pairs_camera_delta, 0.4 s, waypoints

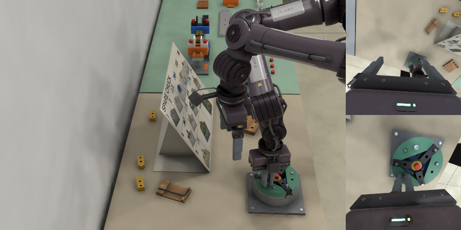R 284 200 1476, 5 79 61, 98 -14 10, 8. L 143 60 1215, 6 79 61, -16 -59 79, 110. Base. Camera 1161, -5 -79 -61

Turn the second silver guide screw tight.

R: position x=+0 y=+0 z=+0 rotation rx=+0.0 ry=+0.2 rz=+0.1 grip=+15 | L: position x=+0 y=+0 z=+0 | base forward=+0 left=+0 turn_left=+0.0
